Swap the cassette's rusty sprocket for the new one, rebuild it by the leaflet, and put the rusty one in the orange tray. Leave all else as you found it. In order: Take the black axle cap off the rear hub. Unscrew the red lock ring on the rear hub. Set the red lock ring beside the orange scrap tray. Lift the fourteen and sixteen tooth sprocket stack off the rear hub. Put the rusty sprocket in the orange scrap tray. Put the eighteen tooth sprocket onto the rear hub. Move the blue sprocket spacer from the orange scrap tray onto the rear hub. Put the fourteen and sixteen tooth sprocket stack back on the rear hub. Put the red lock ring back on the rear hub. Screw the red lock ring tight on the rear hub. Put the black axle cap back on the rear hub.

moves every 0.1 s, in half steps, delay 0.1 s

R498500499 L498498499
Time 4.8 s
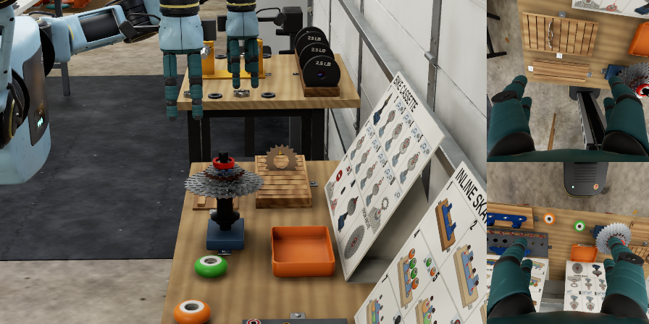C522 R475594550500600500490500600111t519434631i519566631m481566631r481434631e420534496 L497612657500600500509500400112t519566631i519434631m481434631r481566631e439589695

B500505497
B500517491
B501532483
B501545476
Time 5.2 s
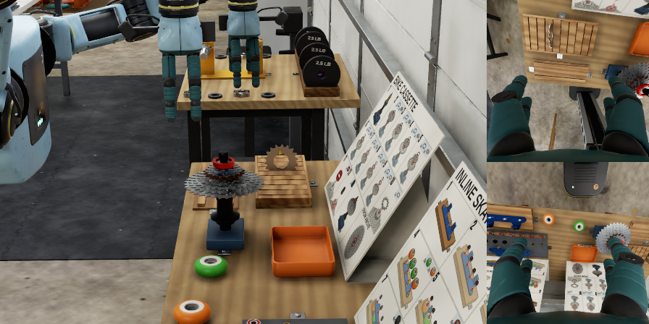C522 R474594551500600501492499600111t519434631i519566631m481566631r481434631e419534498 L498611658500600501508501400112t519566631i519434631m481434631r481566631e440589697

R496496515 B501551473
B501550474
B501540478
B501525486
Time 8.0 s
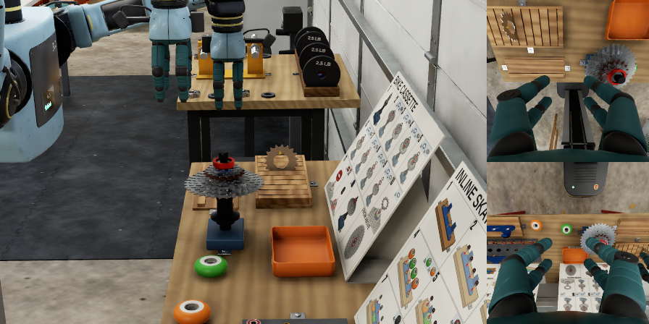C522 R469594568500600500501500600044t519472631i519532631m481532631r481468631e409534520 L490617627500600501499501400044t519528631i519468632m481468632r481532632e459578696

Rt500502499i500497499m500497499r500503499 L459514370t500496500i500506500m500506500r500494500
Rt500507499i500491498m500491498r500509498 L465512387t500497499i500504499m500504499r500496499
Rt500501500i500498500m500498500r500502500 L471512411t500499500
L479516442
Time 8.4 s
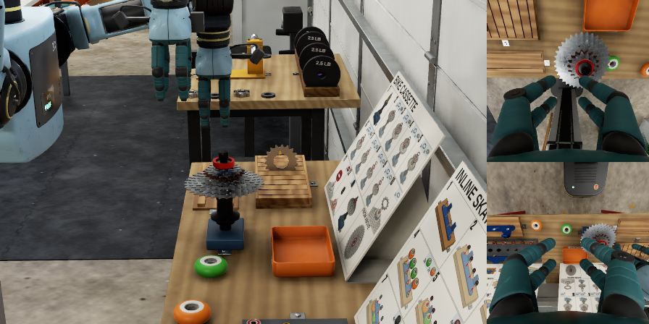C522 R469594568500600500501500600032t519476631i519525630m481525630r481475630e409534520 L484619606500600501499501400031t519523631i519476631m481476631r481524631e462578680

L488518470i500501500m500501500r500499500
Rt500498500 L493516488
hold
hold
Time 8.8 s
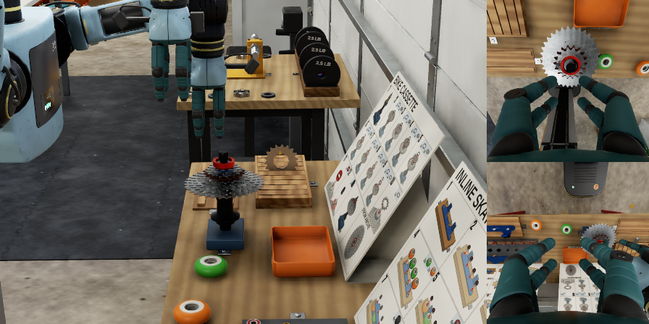C522 R469594568500600500501500600035t519474631i519526631m481526631r481474631e409534520 L482622600500600500499500400030t519523631i519477631m481477631r481523631e463579674

hold
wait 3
R495498503 L496498505
hold
hold
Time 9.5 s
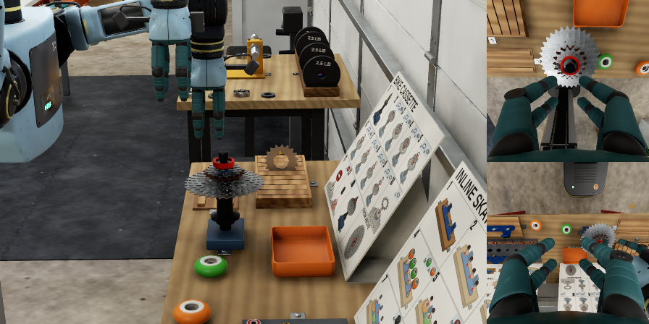C522 R469594568500600500501500600035t519474631i519526631m481526631r481474631e409534520 L482622600500600500499500400030t519523631i519477631m481477631r481523631e463579674

R497498503
hold
hold
L500506500
L501514498
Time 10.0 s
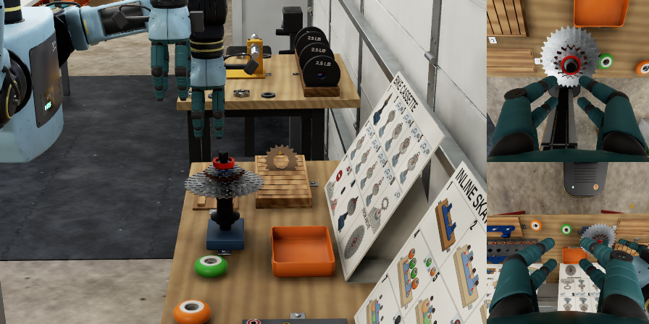C522 R469594568500600500501500600035t519474631i519526631m481526631r481474631e409534520 L482622601500600500499500400030t519523631i519477631m481477631r481523631e463579674

L504530495
L506544493
L506548493
L503546497
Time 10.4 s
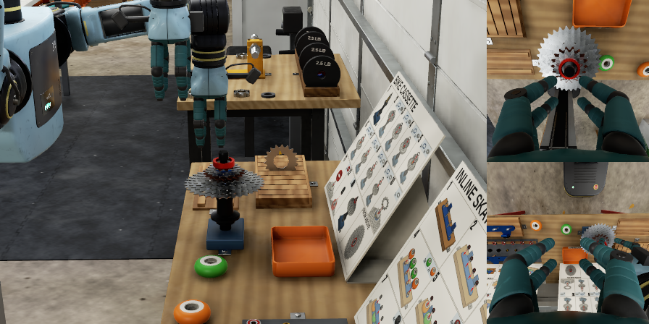C522 R469594568500600500501500600035t519474631i519526631m481526631r481474631e409534520 L483627600500600500499500400030t519523631i519477631m481477631r481523631e463581673

L501536498
L498528501
L498516501
hold
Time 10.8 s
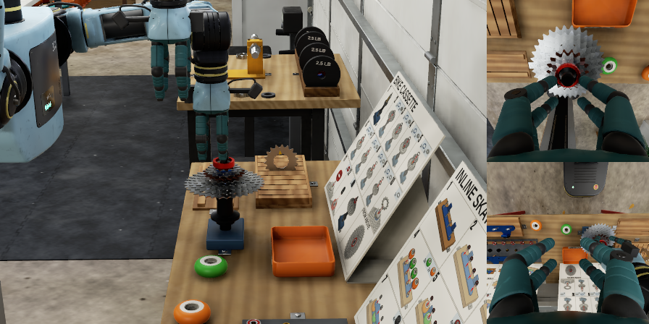C522 R469594568500600500501500600035t519474631i519526631m481526631r481474631e409534520 L483632599500600500499500400030t519523631i519477631m481477631r481523631e464584673

L498502501
Lt500493500i500506500m500506500r500494500
Lt500497499i500502499m500502499r500498499
Lt500491497i500512496m500512496r500488496
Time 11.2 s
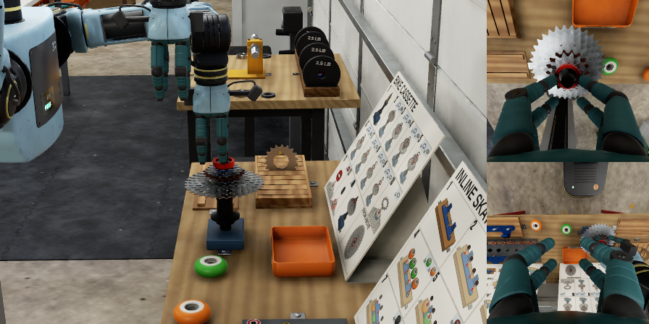C522 R469594568500600500501500600035t519474631i519526631m481526631r481474631e409534520 L483634599500600500499500400025t519520631i519479631m481479631r481521631e464584673

Lt500494500i500505500m500505500r500495500
Lt500497501i500503501m500503501r500497501
Lt500503501i500496502m500500502r500500502
Lm500502501r500498501
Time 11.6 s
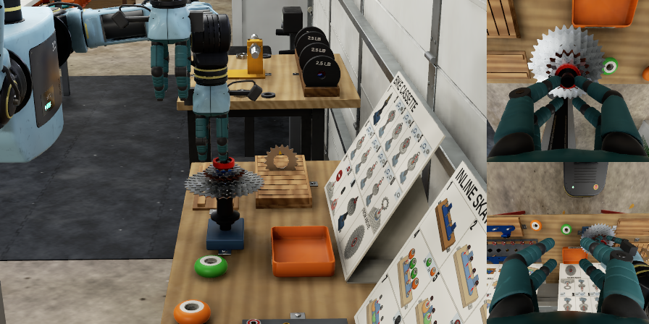C522 R469594568500600500501500600035t519474631i519526631m481526631r481474631e409534520 L483633599500600500499500400017t519516631i519483631m481485630r481515630e464584673

Lt500494498i500508498m500506498r500494498
Lt500485495i500520492m500517493r500483493
Lt500479491i500529486m500524486r500476486
Li500527486m500521488r500479488
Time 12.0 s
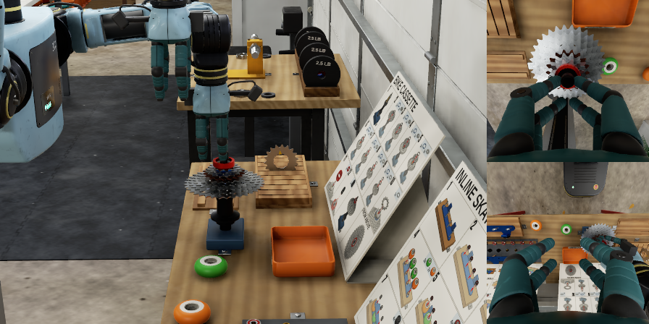C522 R469594568500600500501500600035t519474631i519526631m481526631r481474631e409534520 L483634599500600500499500400014t519515630i519484631m481490629r481510629e464584673

Lt500481492i500528486
Lt500484493i500524488m500513493r500487493
Lt500491497i500515494m500504498r500496498
L499494504t500492497i500513495m500502499r500498499
L499492504
L499488502t500491497i500513495
L499488502i500514494m500505498r500495498
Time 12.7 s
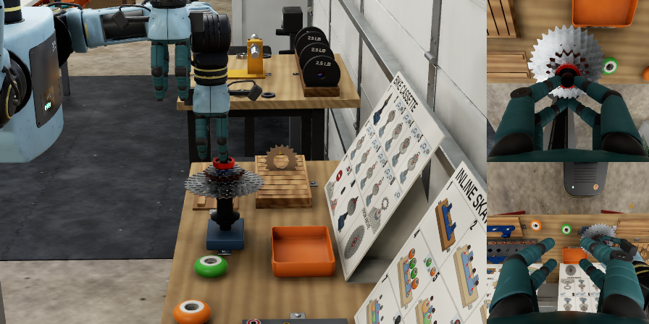C522 R469594568500600500501500600035t519474631i519526631m481526631r481474631e409534520 L483633599500600500499500400014t518514631i519484631m481494627r481506627e464584673

L498484501t500488496i500517493m500507497r500493497
Lt500486495i500520492m500510496r500490496
L497488503t500485493i500522490m500511494r500489494
L497494503m500511494r500489494
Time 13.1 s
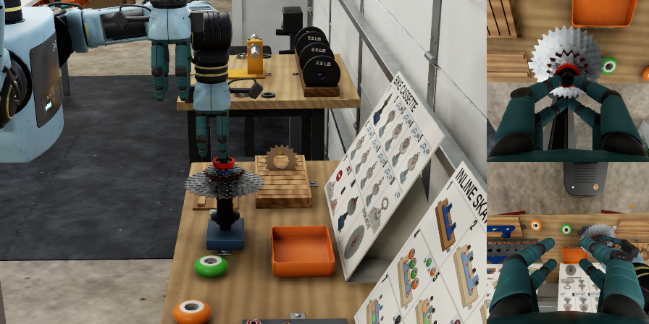C522 R469594568500600500501500600035t519474631i519526631m481526631r481474631e409534520 L483632599499600500499500400013t518514631i519484631m481494627r481506627e464584673

Lt500487494i500521491m500510495r500490495
Lt500488495i500520491m500509496r500491496
hold
L498498501
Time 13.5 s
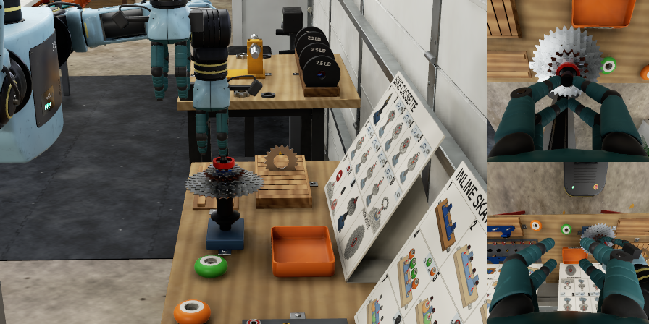C522 R469594568500600500501500600035t519474631i519526631m481526631r481474631e409534520 L483631599500600500499500400013t518513630i519484631m481494627r481506627e464583673

L498488501t500489496i500518493m500507497r500493497
L499480504t500490496i500516493m500506497r500494497
L508474515t500491497i500515494m500505498r500495498
L521476529
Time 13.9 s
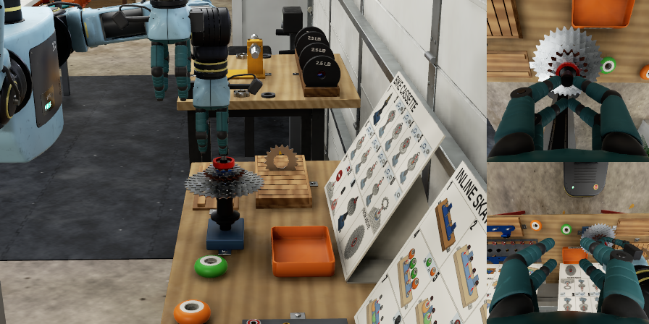C522 R469594568500600500501500600035t519474631i519526631m481526631r481474631e409534520 L483630599500600500499500400013t518513631i519484631m481494628r481506628e464583673

L540484552m500504498r500496498
L557494572t500491497i500514494
L568512591
L574528601
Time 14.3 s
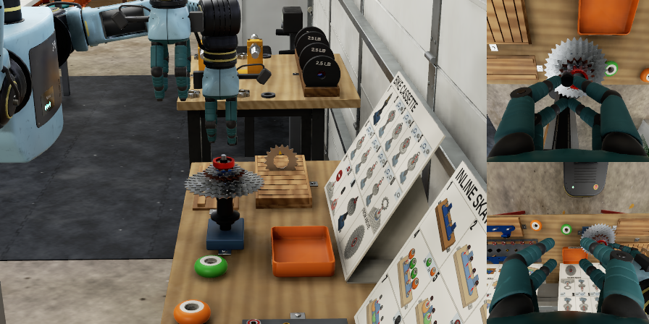C522 R469594568500600500501500600035t519474631i519526631m481526631r481474631e409534520 L487627604500600500499500400014t518514631i519484631m481494628r481506628e463582677

L568552602
L560570597i500514495m500503499r500497499
L552586591i500515494m500505498r500495498
L548594588t500490496
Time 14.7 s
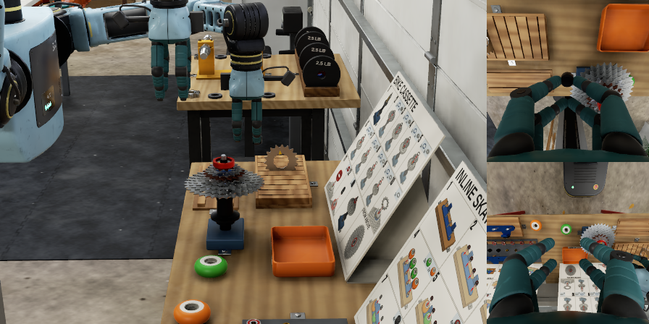C522 R469594568500600500501500600035t519474631i519526631m481526631r481474631e409534520 L500634621499600500499499400014t518514631i519484631m481494628r481506628e462586687

L544600583
L539600577
L532592565
L525578552
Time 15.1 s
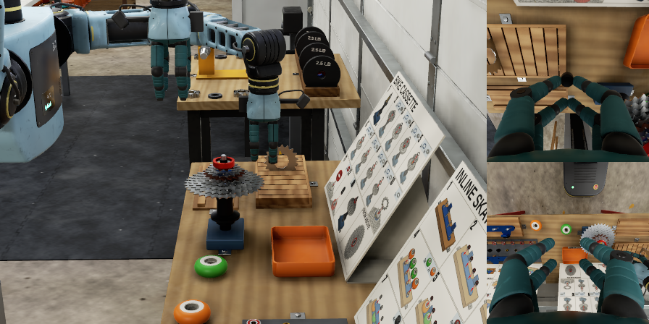C522 R469594568500600500501500600035t519474631i519526631m481526631r481474631e409534520 L508650635499600500499500400014t518514631i519484631m481494628r481506628e461593695

L515562535
L509548521
L504538509
L501534504
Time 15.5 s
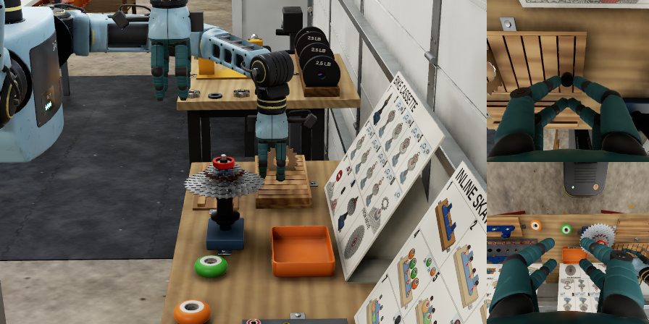C522 R469594568500600500501500600035t519474631i519526631m481526631r481474631e409534520 L512661641499600500499500400014t518514631i519484631m481494628r481506628e460598697

L499530502
L498526499
hold
L496508499t500493497i500511496m500504498r500496498
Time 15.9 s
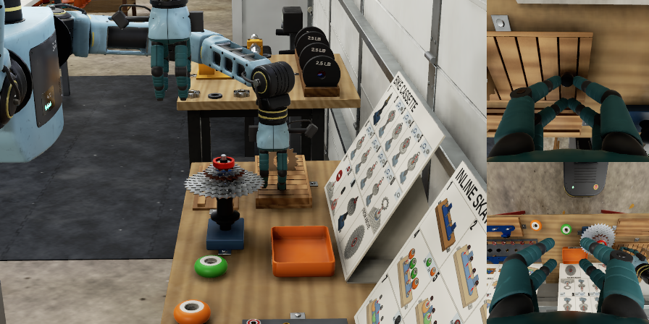C522 R469594568500600500501500600035t519474631i519526631m481526631r481474631e409534520 L512666642500600500499500400014t518514631i519484631m481494628r481506628e459600697

Lt500498499i500504499m500501499r500499499
L498500501t500501500i500499500m500499500r500501500
Lt500503500i500497500m500497500r500503500
Lt500505500i500495500m500495500r500505500
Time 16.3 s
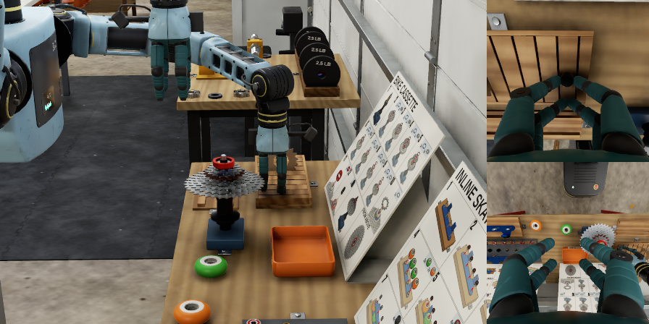C522 R469594568500600500501500600035t519474631i519526631m481526631r481474631e409534520 L512668642500600500499500400015t518514631i519483631m481493628r481507628e459601697

Lt500509500i500491500m500488502r500512502
Lt500507500i500494500m500488502r500512502
Lt500504500i500498500m500489502r500511502
hold
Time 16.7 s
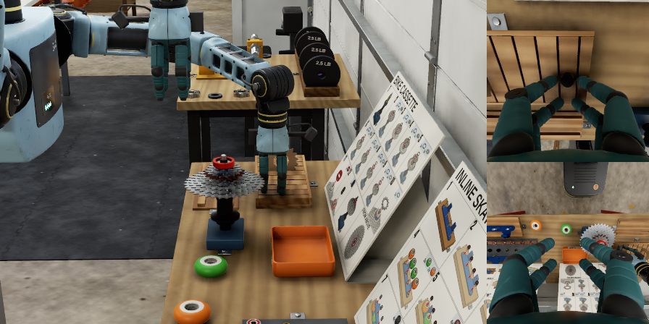C522 R469594568500600500501500600035t519474631i519526631m481526631r481474631e409534520 L512668642500600500499500400030t518523631i519476631m481484629r481516629e459601697

Lm500496501r500504501
hold
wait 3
L498498499
L498490499
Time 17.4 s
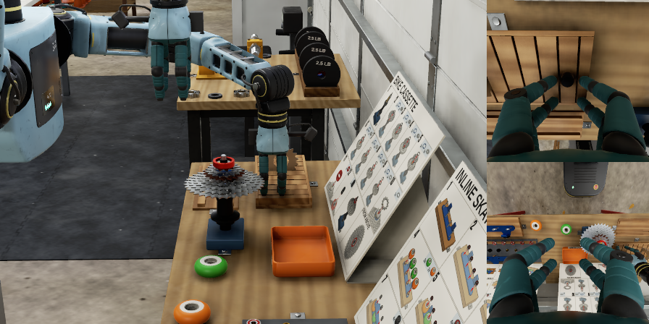C522 R469594568500600500501500600035t519474631i519526631m481526631r481474631e409534520 L512668642500600500499500400031t518523631i519477631m481478631r481523631e459601697

L498480499
L498462499
L498448501
L498448501
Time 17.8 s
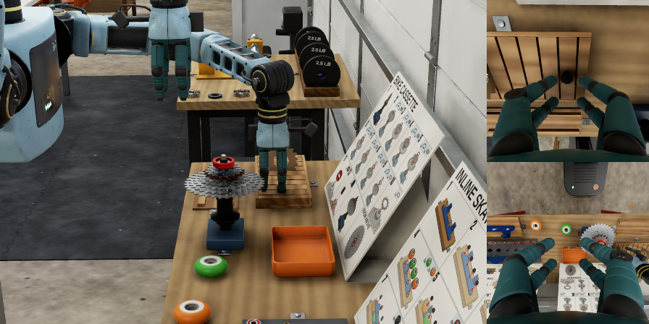C522 R469594568500600500501500600035t519474631i519526631m481526631r481474631e409534520 L512665642500600500499500400031t518523631i519477631m481478631r481523631e459600697

L498458501
L498474501
hold
hold
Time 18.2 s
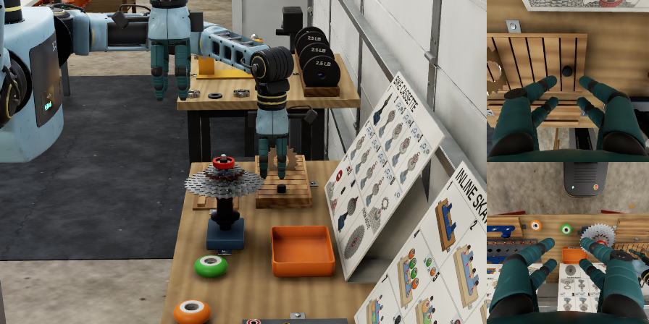C522 R469594568500600500501500600035t519474631i519526631m481526631r481474631e409534520 L512658642500600500499500400031t518523631i519477631m481478631r481523631e459597698

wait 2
Lt500502501i500498501m500497501r500503501
Lt500512503i500488503m500487503r500513503
Lt500526503i500472503m500472503r500528503
Lt500535500i500464500m500465501r500535501
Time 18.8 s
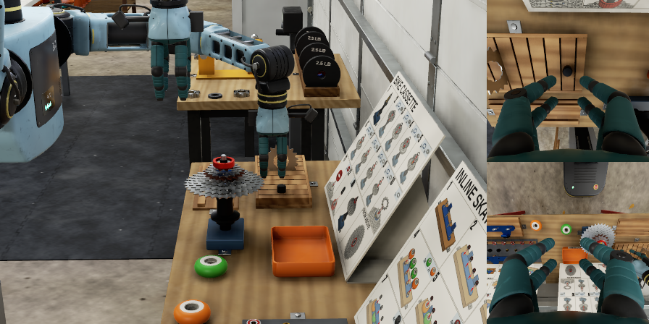C522 R469594568500600500501500600035t519474631i519526631m481526631r481474631e409534520 L512658642500600500499500400036t518526632i519474632m481475632r481525632e459596698

Lt500532497i500467497m500467497r500533497
Lm500478497r500522497
hold
Lm500495499r500505499
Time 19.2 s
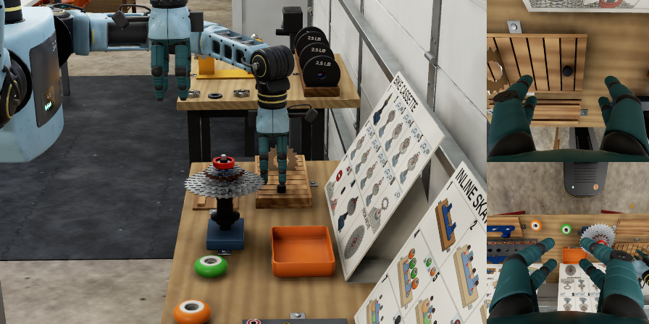C522 R469594568500600500501500600035t519474631i519526631m481526631r481474631e409534520 L512658642500600500499500400109t518564632i519438632m481439632r481561632e459596698

hold
R496498499
R498496491501502498500
R499492475503506497500
R498486454507510496500
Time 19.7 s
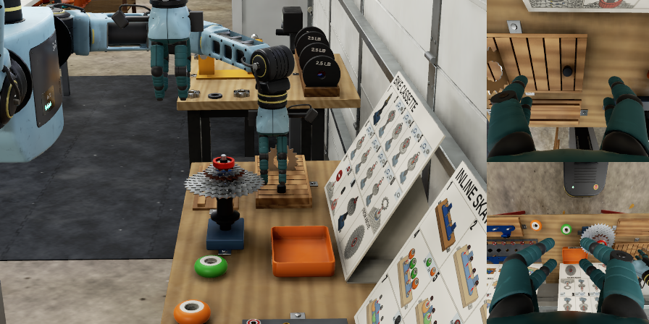C522 R469594568500600500501500600035t519474631i519526631m481526631r481474631e409534520 L512658642500600500499500400112t518566631i519435631m481434631r481566631e459596698

R498482433510516494500
R494482415514520494500
R490488402519522493500
R484498394523522492500
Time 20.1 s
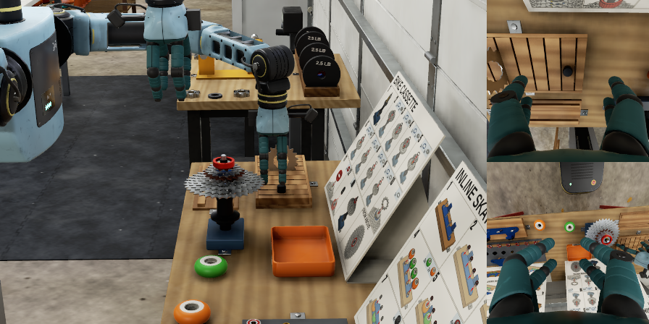C522 R469592561502600504507496600036t519474631i519526631m481526631r481474631e404538513 L512658642500600500499500400112t518566631i519435631m481434631r481566631e459596698

R477512394526520495500
R474530406532516496500e455618409
R473548426535508499500e470640413 Le501492496
R477566454537498502500e491658421
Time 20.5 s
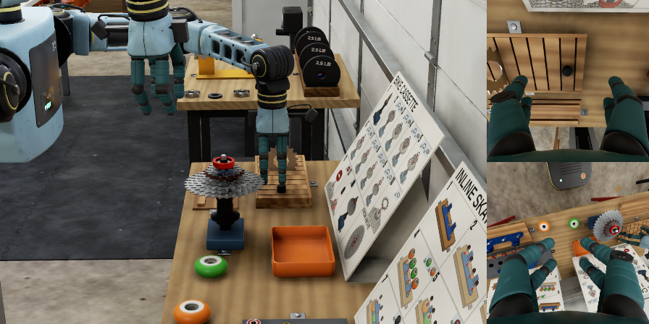C522 R467591544508598517518481597036t519474631i519526631m481526631r481474631e394552499 L512658642500600500499500400112t518566631i519435631m481434631r481566631e459596698

R484578491536486504500e517670436
R491584533536472504500e550670456
R498584574532458503500e581670477
R508580606526450503500e606650500
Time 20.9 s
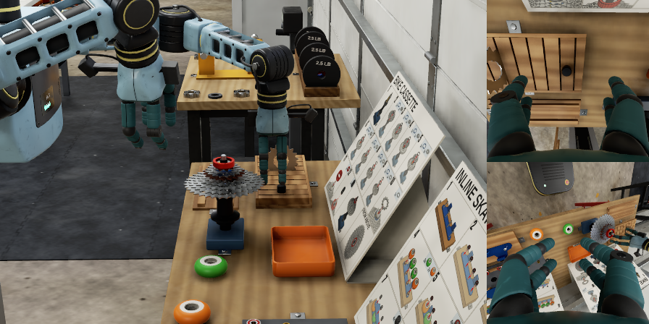C522 R464601537507592538517461590036t519474631i519526631m481526631r481474631e394579487 L512657642500600500499500400112t518566631i519434631m481434631r481566631e460595697

R521578612522454504500e617622520
R532576608515462506500e610580528
R539574600508468508500e604546535
R545560601497478510500e614520546
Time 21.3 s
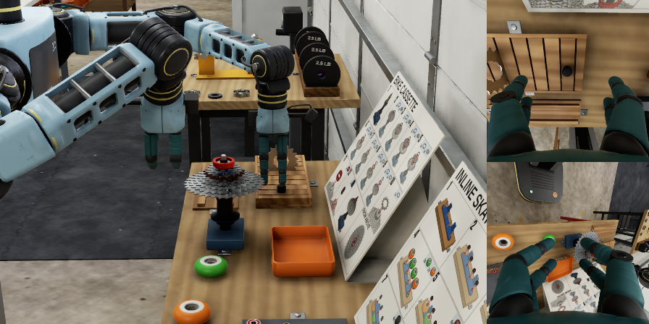C522 R467616554492584553495446584036t519474631i519526631m481526631r481474631e411600488 L512658642500600500499500400112t518566631i519434631m481434631r481566631e460595698

R551532609485488510500e629500560
R556506615471498507500e640476578
R554488614460506502500e635452589
R548480604454510496500e621432595
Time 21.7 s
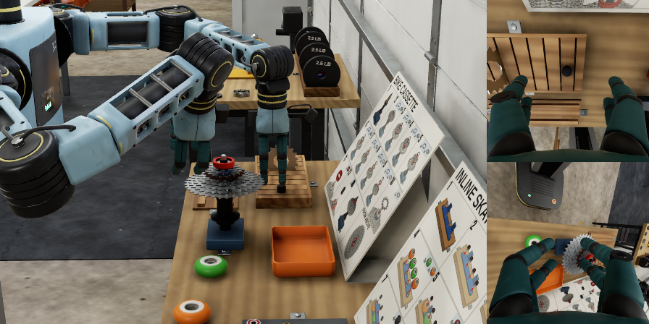C522 R473624568481585550489448585036t519474631i519526631m481526631r481474631e431601497 L512658642500600500499500400112t518566631i519434631m481434631r481566631e460595698

R542478590449514488500e598420595
R536476574448516484500e578416592
R532476557452516479500e558418584
R528478543458516478500e540424573
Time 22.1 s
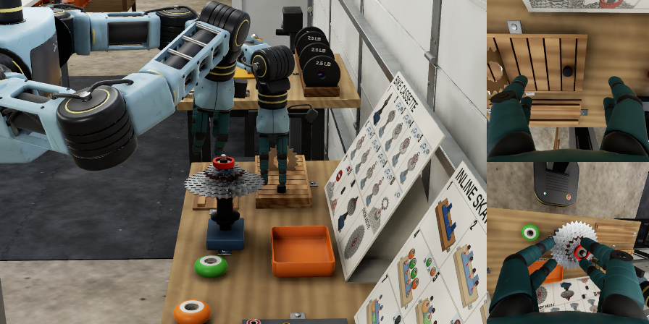C522 R482621586485596524493475597036t519474631i519526631m481526631r481474631e448590512 L512658642500600500499500400112t518566631i519434631m481434631r481566631e459595698

R525480530466514480500e527438561
R519484520476512483500e516450546
R511488511485508488500
hold
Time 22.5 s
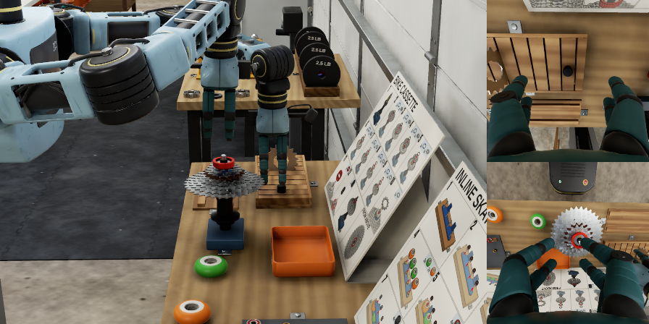C522 R487618591497600504499496600036t519474631i519526631m481526631r481474631e454579523 L512658642500600500499500400112t518566631i519434631m481434631r481566631e459595698

hold
R498498499499502498500
hold
hold
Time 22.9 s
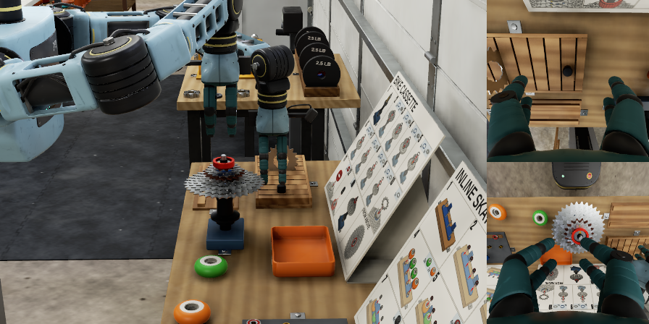C522 R488618592500600500501500600036t519474631i519526631m481526631r481474631e454577524 L512658642500600500499500400112t518566631i519434631m481434631r481566631e459595698

hold
R498506506
R499516512500504500500
R499534525500508500500
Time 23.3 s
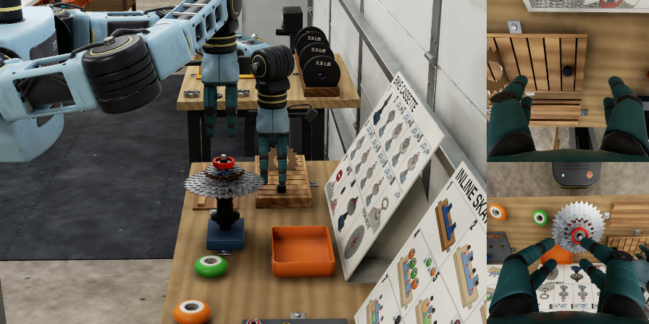C522 R488618592500600500502500600036t519474631i519526631m481526631r481474631e454577525 L512658642500600500499500400112t518566631i519434631m481434631r481566631e459595698

R499550535500512500500
R498558537500512500500
R497558532500510500500
R496556522
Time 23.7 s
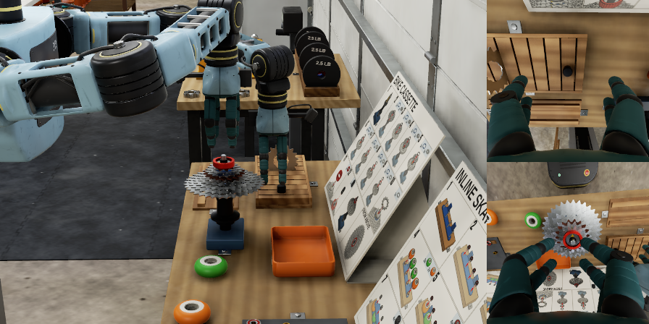C522 R488626597500600500507500600036t519474631i519526631m481526631r481474631e456579528 L512658642500600500499500400112t518566631i519434631m481434631r481566631e459595698

R497550512
R496544505
R498534501
R498520499
